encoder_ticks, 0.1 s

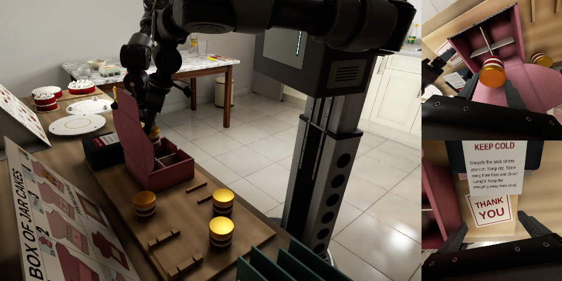R joints 94 21 -127 88 -55 5 -51, 551 -218 72, 0 0 -100, 47 -88 0, 110. L joints 98 -2 -106 92 -70 -10 166, 545 -28 191, 30 -8 -95, 30 95 1, 55. Torso joints 776. Base. Camera 626 726 528, -31 -83 -46, -94 34 1
3117,2289,609,3050,1419,2102,1470,110,3167,2027,840,3089,1255,1935,3932,55,776,0,0,2048

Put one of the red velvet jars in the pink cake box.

3117,2288,609,3051,1419,2101,1472,110,3128,1961,823,2953,1278,1918,3920,44,776,0,0,2048
